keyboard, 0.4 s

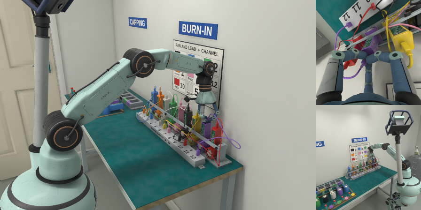R 231 519 1102, 7 98 -18, 52 12 85, 4, tips 0 -13 133, 3 2 124, -11 8 133. Base. Camera 683, 0 37 93, 100 1 0

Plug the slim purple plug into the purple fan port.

> r2 w1 i1 j1 x4 thumb 0 -3 3 index 4 3 4 middle -3 2 4
